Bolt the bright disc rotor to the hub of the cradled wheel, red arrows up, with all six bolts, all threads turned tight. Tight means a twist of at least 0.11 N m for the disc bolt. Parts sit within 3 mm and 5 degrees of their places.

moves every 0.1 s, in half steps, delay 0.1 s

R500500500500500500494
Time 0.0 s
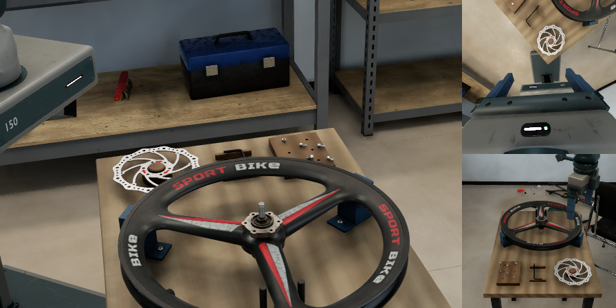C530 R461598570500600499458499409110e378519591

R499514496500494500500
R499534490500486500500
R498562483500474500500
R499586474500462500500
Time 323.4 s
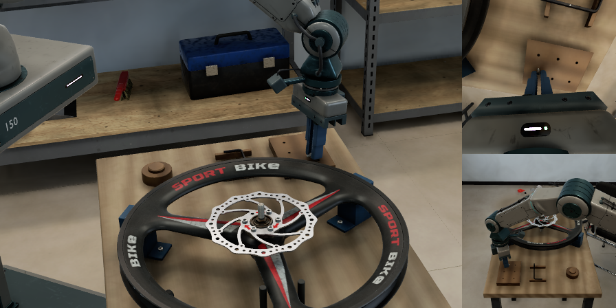C530 R532683557492600496454500589007e465581582

R491428475503448497500
R489432467504432496500
R487442461504420496500
R484458458503412497500
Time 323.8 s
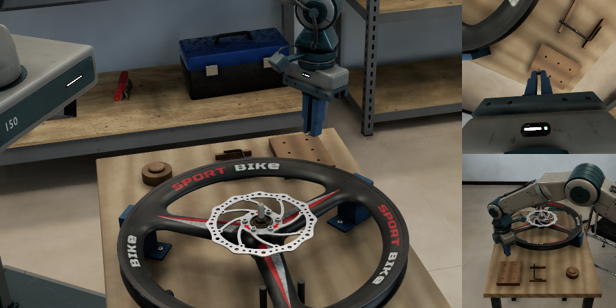C530 R531669552496600495426500568007e459570578

R481470455503408500500
R481480452503406500500
R480488451503406500500
R480492451503406500500e474490440
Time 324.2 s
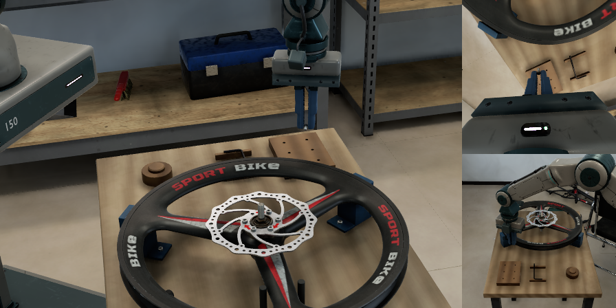C530 R527662543499600496400500508007e453564569

R480496454503404500500e474494440
R480496454501404501500e475498442
R480496454501406501500e475500448
R480496451501406501500
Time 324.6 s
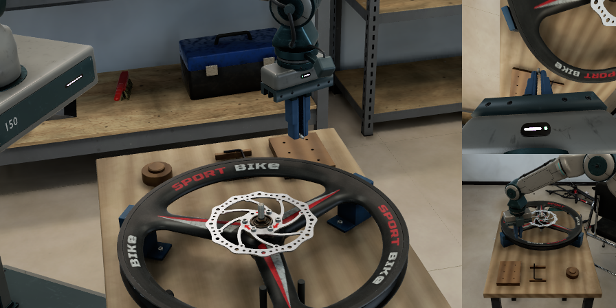C530 R523661533501600498418500442007e448562556

R480496451503404500500
R481496452501404499500
R479496452500406500500
R480496454499406501500
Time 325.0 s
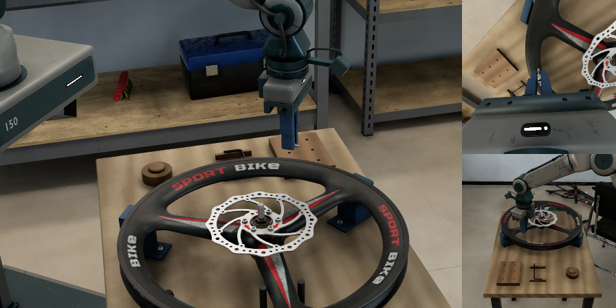C530 R519660522502600500474500403007e443563546

R480494454500404503500
R480494451500404506500
R479496449494408511500
R477498448482414522500
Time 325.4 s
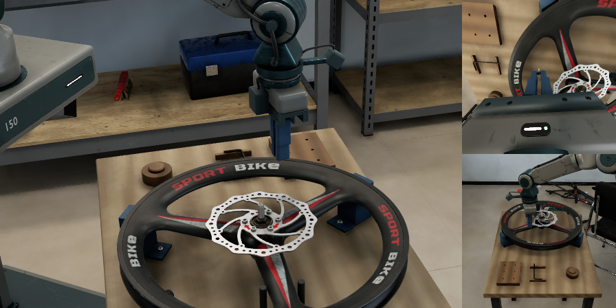C530 R515659512499600500542500409007e438566537

R477496448467420532500
R477496448451434541500
R477496451434446543500e543498563
R479496452424454538500
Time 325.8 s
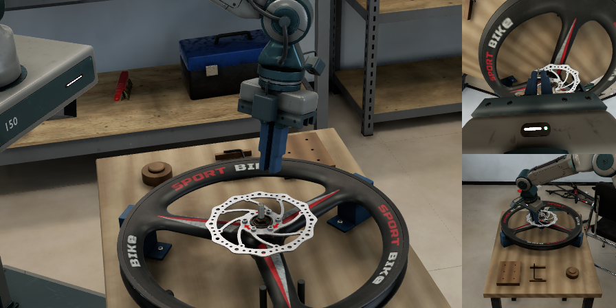C530 R510658501484595474584500446007e442568540

R481492452420458534500
R481492452419460527500
R484494458424462520500
R485498465436468512500e535522554
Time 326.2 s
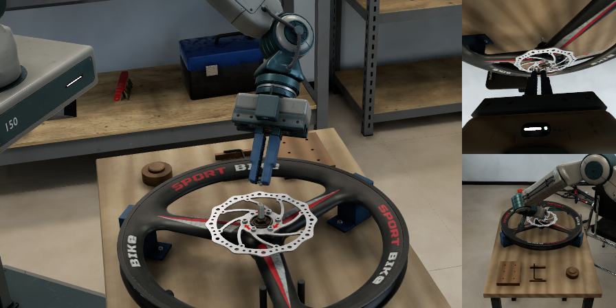C530 R506657491480561423597501475007e451568555

R487504474450476507500e531532534
R492516483467484502500
R496522493482492500500
R497516497
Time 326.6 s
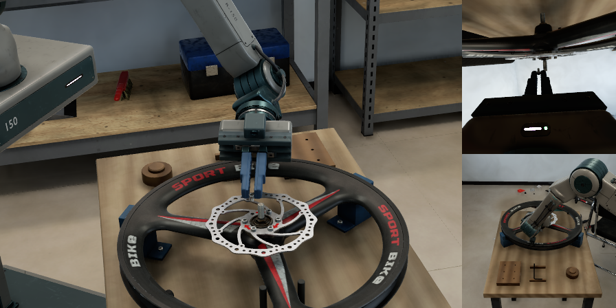C530 R504658485493528404600501493007e458574563

hold
hold
R500500500500498500500
hold
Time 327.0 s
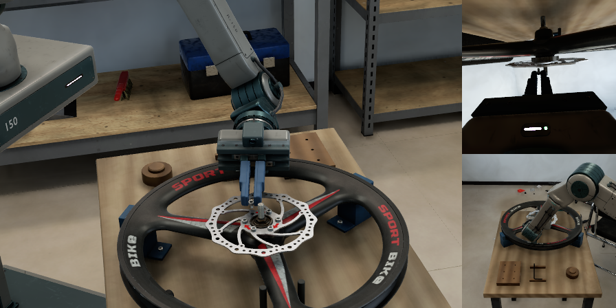C530 R503660485494525403600501494007e459576564

hold
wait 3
R500500500501500499500
R501502501503500497500
R500504500
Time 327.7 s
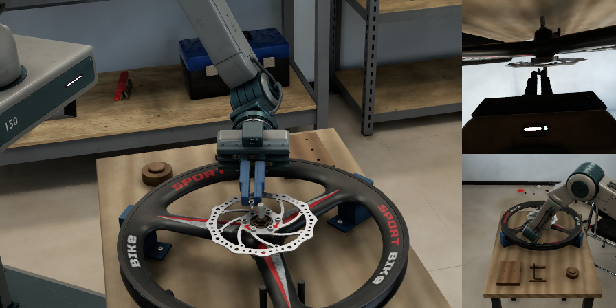C530 R504660485495525403600500495007e459576564

R500504500
R500504500
R500504500
R500506500
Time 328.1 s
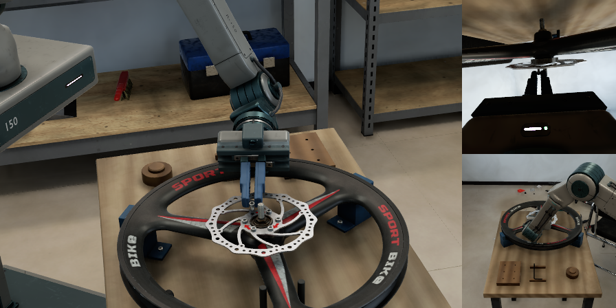C530 R504661485495526404600500495007e459576564

hold
R500502500
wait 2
R500498497
R500498497499500499500
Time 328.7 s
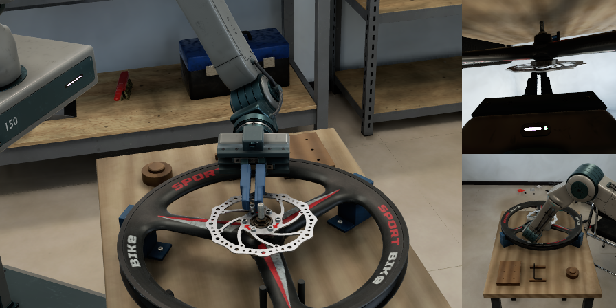C530 R504662485495526404600500495007e459577564

hold
R500502500
hold
hold
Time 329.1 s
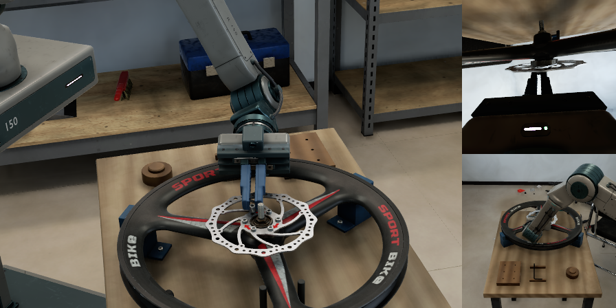C530 R504662484496525403600499495007e459577564

hold
R499502501
R499504501
R500504500
R500504500
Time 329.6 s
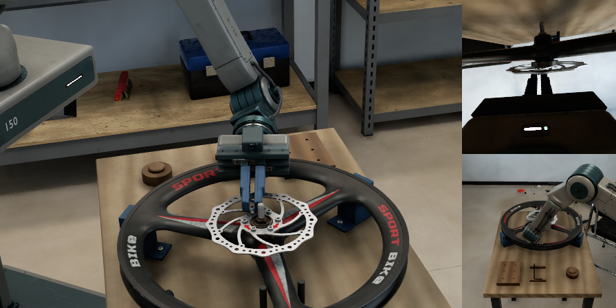C530 R504663484496525403600499495007e460578564

R500504500
R500504500
R500504500
R500506500
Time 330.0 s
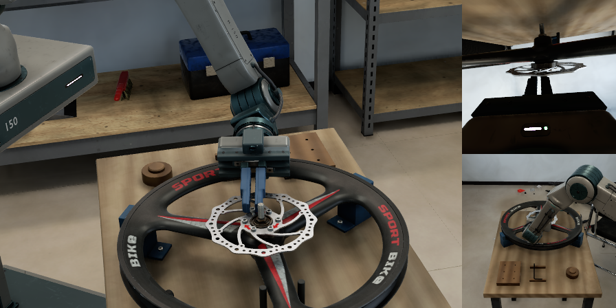C530 R504663484496525403600499495007e460578564

hold
hold
R499504499501500501510
R499504499501500501505
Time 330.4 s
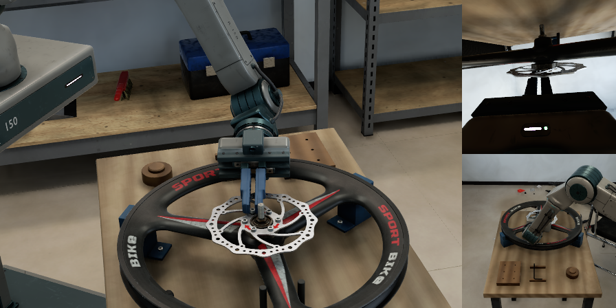C530 R504664485495525403600499495007e460579564

hold
hold
R499492501504500499500
R496482501510500499500
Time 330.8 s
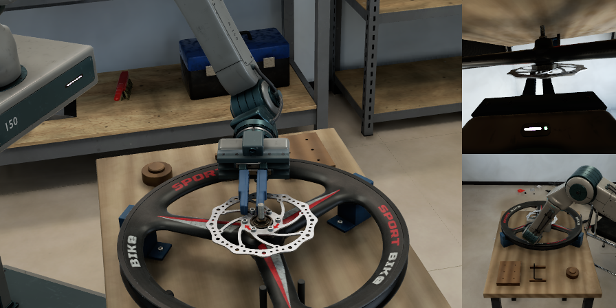C530 R504664484495526403600500495012e460579563

R493476501520504498500
R493482501534512496500
R493486501551524494500
R497488503567534488500
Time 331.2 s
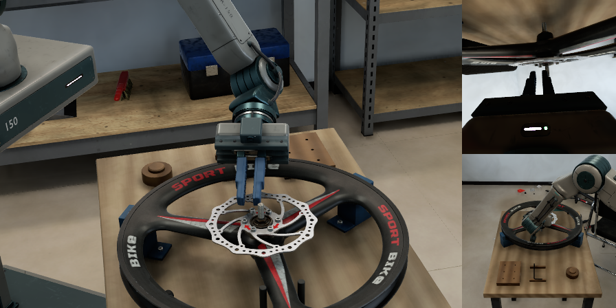C530 R502660485490543410599499489012e455571561

R501490504579540480500
R500490506584542473500
R500488506581546468500
R500488506574550463500e436520402
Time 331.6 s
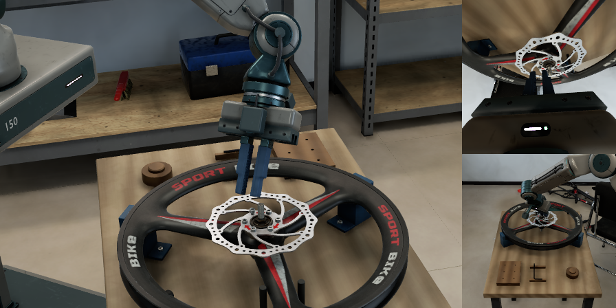C530 R502658486480585452592499461012e444566544

R501490504562560461500
R500494503545574463500
R503498503526586472500
R504500502514594482500
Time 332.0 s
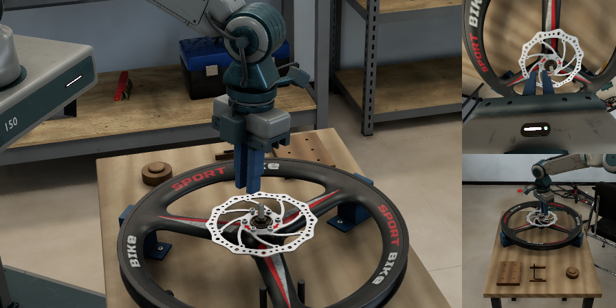C530 R502656486495600495563500423012e432569528

R504502499506596492500
R503504497501594499500
R504504499500588500500
R503506500500576500500
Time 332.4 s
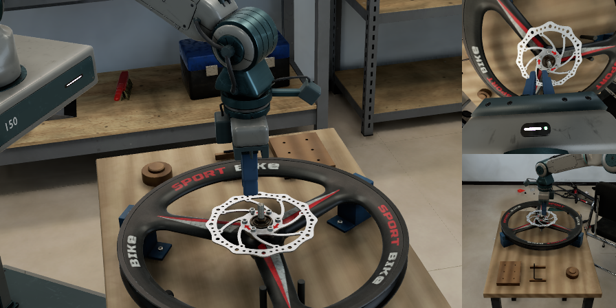C530 R503656486500600501500501400012e432568528

R501510499500558500500
R500518497499538501500
R500526497499520501500
R501532499500508500500
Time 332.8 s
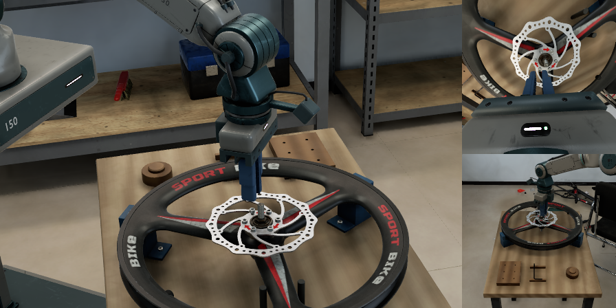C530 R504659486500600500463500407012e435569530

R501528499
hold
R500502500
hold
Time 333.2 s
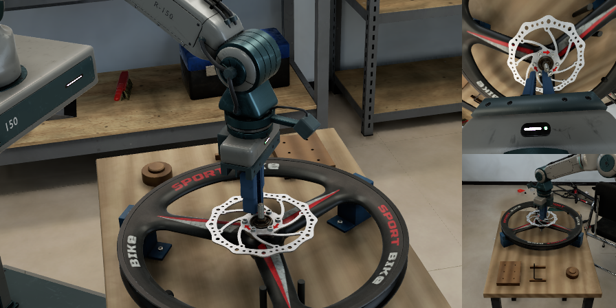C530 R504664486500600500461500408012e436572530

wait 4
R497502500
R497504500
R497506500
R499508501
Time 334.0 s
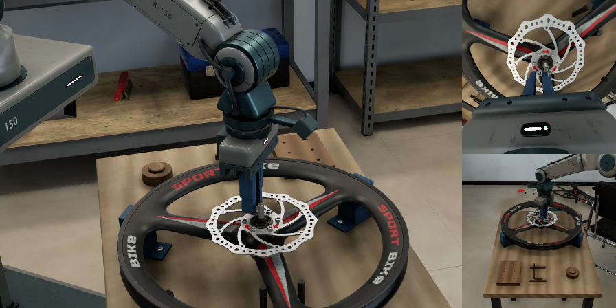C530 R503664486500600500461500408012e436571529

R499508501
R500506500
hold
R500500500499508499497
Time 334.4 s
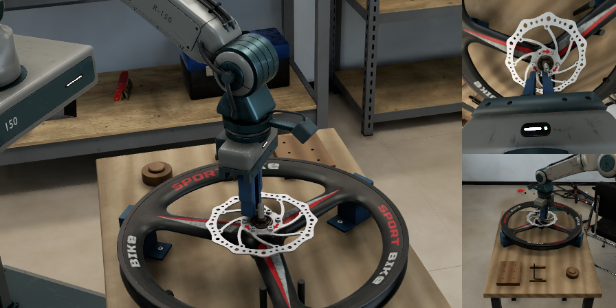C530 R503666486500600500461500408012e436572529

R500500500500546500500
R500500500500588500491
R500500500500610500500
R501500499500614500500
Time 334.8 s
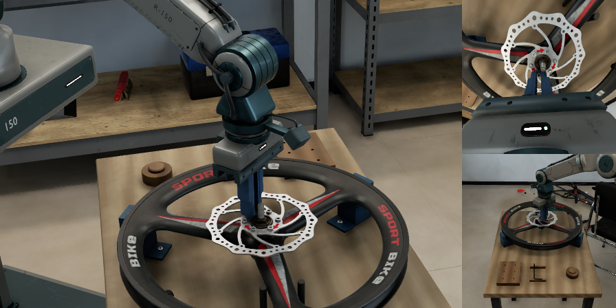C530 R503666486500600500434500425007e437571531

R500500500501614501500
R500500500501600501509
R499500499499522501500
R499500499499438501510e485500484
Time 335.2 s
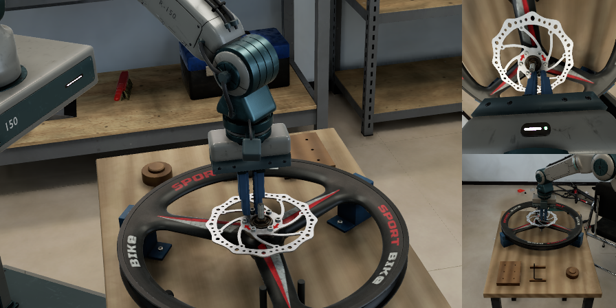C530 R503666486501600500400501495007e441571536

R499500499500396500505
R500500500501388499500
R501500501500386500500
R501498501500400500497
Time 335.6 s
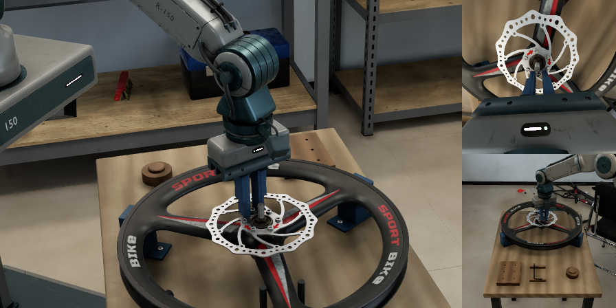C530 R503666486500600500420500440012e438571532

R499500499500478500500
R500500500500562500491
R501500501500606500500
R500500500500614500500
